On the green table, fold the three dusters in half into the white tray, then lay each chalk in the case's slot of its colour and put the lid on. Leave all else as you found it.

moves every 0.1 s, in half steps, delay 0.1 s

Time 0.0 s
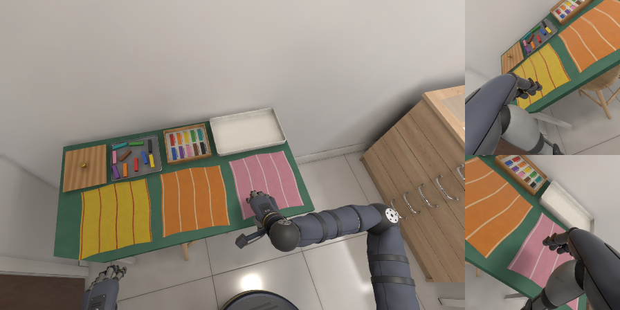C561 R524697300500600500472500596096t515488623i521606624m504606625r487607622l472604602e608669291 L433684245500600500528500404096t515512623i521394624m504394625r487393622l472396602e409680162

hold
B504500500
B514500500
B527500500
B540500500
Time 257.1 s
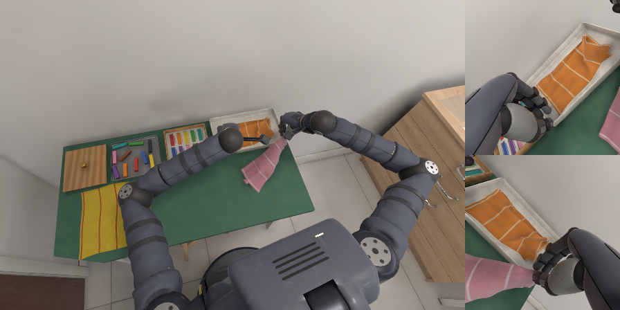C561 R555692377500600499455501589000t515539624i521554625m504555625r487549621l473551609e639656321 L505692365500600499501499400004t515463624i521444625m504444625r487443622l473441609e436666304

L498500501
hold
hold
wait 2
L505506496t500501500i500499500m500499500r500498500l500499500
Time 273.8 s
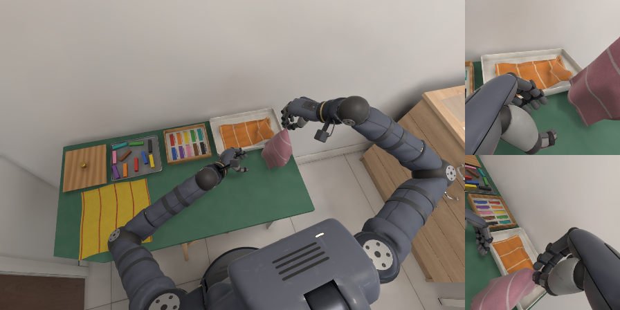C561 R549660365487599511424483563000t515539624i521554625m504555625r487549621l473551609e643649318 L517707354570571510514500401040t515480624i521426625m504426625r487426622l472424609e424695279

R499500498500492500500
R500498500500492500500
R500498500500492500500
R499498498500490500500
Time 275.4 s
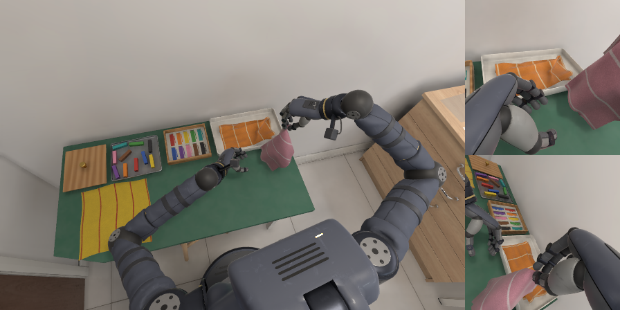C561 R549659363485599508415483550000t515539624i521554625m504555625r487549621l473551609e641654319 L517708354570571510514500401040t515480624i521426625m504426625r487426622l472424609e424696279

R499498498
hold
hold
hold
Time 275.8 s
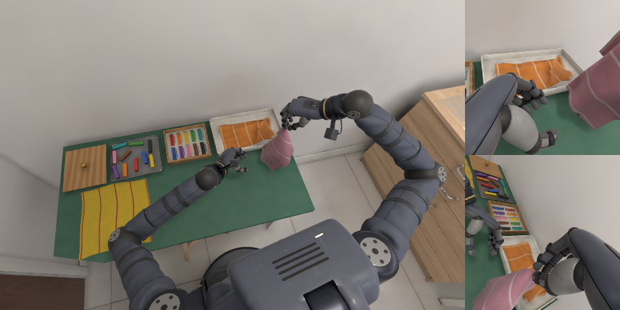C561 R549659363485599508415483550000t515539624i521554625m504555625r487549621l473551609e641654319 L517707354570571510514500401040t515480624i521426625m504426625r487426622l472424609e424696279

hold
hold
hold
hold
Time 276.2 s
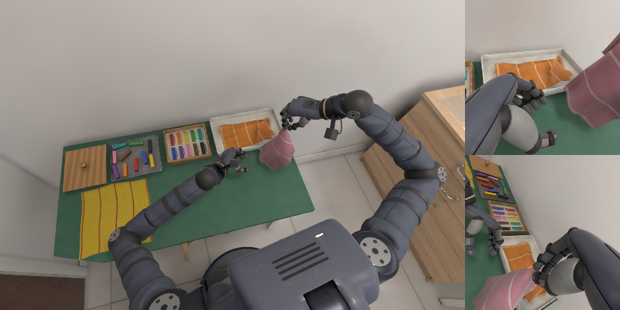C561 R549659363485599508415483550000t515539624i521554625m504555625r487549621l473551609e641654319 L517707354570571510514500401040t515480624i521426625m504426625r487426622l472424609e424696279

hold
hold
hold
hold
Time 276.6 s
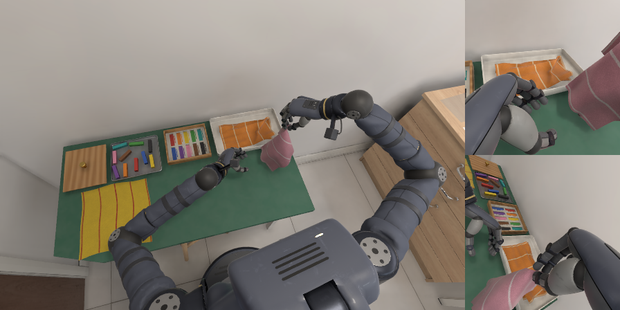C561 R549659363485599508415483550000t515539624i521554625m504555625r487549621l473551609e641654319 L517707354570571510514500401040t515480624i521426625m504426625r487426622l472424609e424696279

hold
hold
hold
hold
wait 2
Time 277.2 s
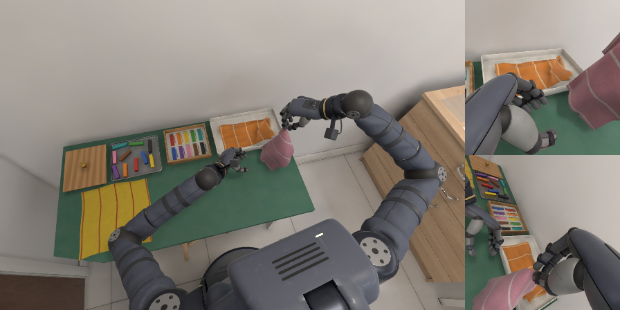C561 R549659363485599508415483550000t515539624i521554625m504555625r487549621l473551609e641654319 L517707354570571510514500401040t515480624i521426625m504426625r487426622l472424609e424696279

hold
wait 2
L502500506500504500500
L504500511500510500500
L505498515500514500500
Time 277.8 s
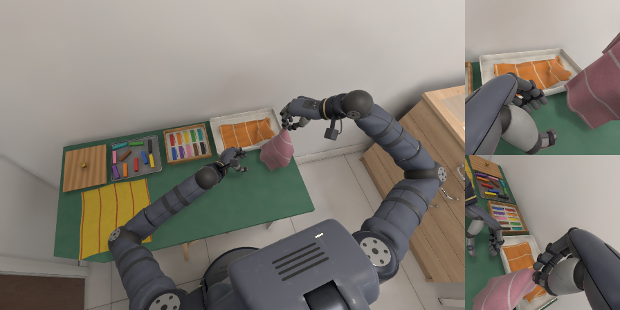C561 R549659363485599508415483550000t515539624i521554625m504555625r487549621l473551609e641654319 L518707355570571508512500401040t515480624i521426625m504426625r487426622l472424609e424695279

L507498519499518498500
L508498523499522498500
L509498526500524500500
L511498530500526500500
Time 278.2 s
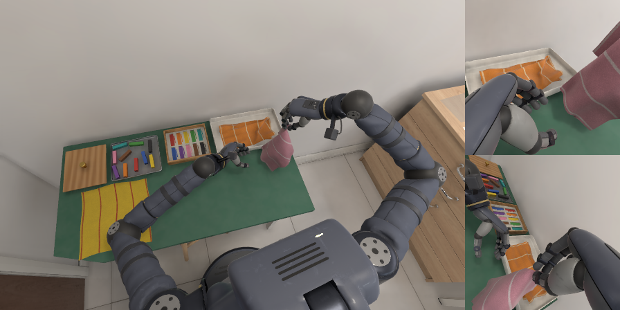C561 R549659363485599508415483550000t515539624i521554625m504555625r487549621l473551609e641654319 L519707359571570497497500400040t515480624i521426625m504425625r487426622l472424609e424691283

L511498530500526500500
L511496530501526497500e519474531
L511496530501526497500
L511498530500526500500
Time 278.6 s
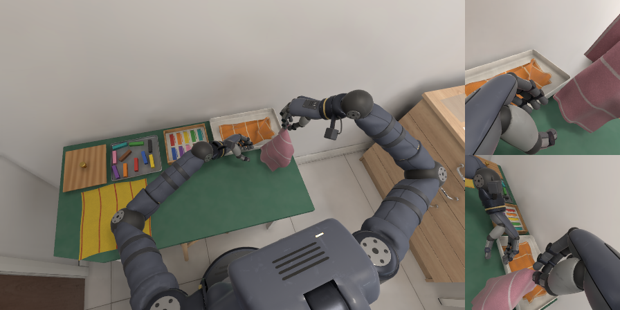C561 R549659363485599508415483550000t515539624i521554625m504555625r487549621l473551609e641653319 L522707365570570483477500403040t515480624i521426625m504425625r487426622l472424609e427685290

L512498530500526500500
L517500526499526498500
L521500524499526498500
L525500523499526498500
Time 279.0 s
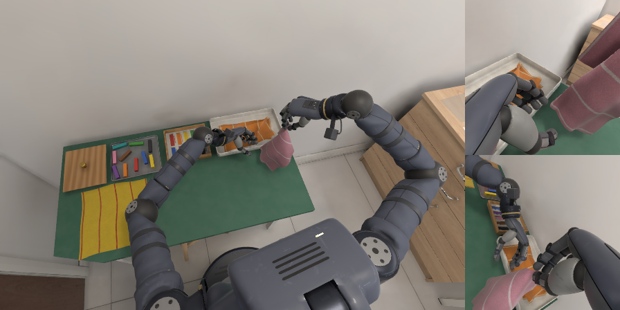C561 R549659363485599508415483550000t515539624i521554625m504555625r487549621l473551609e641653319 L525707371565569468457499410040t515480624i521426625m504425625r487426622l472424609e437683297

L527502522499526498500
L527504518499526498500
L530502513499526498500
L530504500499516498500i500501500m500501500
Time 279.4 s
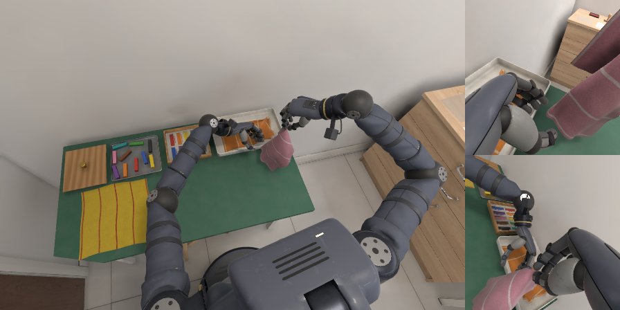C561 R549659363485599508415483550000t515539624i521554625m504555625r487549621l473551609e641653319 L531707375559567455440499420040t515480624i521426625m504425625r487426622l472424609e452680305

L528506490m500499500
L523506486502500499500t501495500i500503500m500501500
L520504485t501500500i499500500m500499500
L514504487500500500500t501496500i500502500m500502500
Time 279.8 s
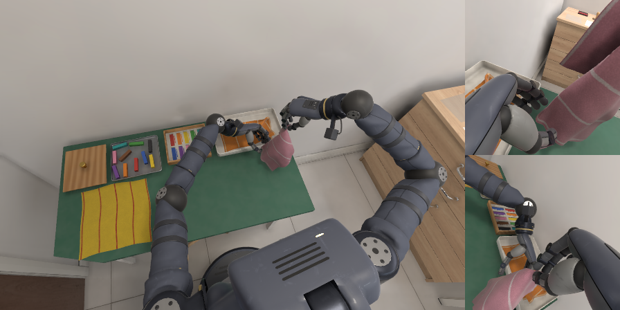C561 R549659363485599508415483550000t515539624i521554625m504555625r487549621l473551609e641653319 L537708373557567452436500423037t515478624i521428625m504426625r487426622l472424609e458680307

L509502490t500502500i500499500m500501500
L505500496
hold
hold
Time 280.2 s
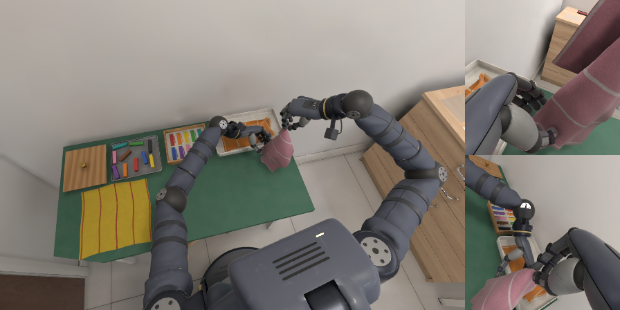C561 R549659363485599508415483550000t515539624i521554625m504555625r487549621l473551609e641653319 L539708371557567452436500423038t515479624i521427625m504427625r487426622l472424609e458681306

hold
hold
hold
hold
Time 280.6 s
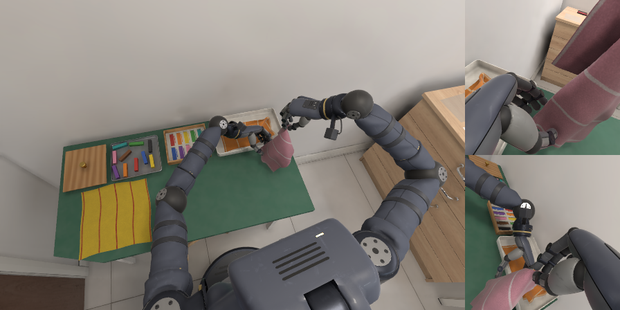C561 R549659363485599508415483550000t515539624i521554625m504555625r487549621l473551609e641653319 L539708371557567452436500423038t515480624i521427625m504427625r487426622l472424609e458681306

hold
hold
hold
hold
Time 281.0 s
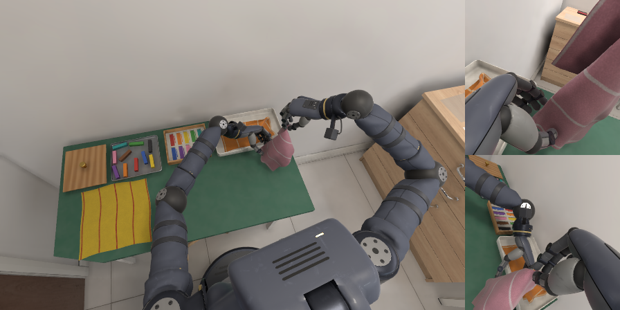C561 R549659363485599508415483550000t515539624i521554625m504555625r487549621l473551609e641653319 L539708371557567452436500423038t515480624i521427625m504427625r487426622l472424609e458681306

hold
hold
hold
hold
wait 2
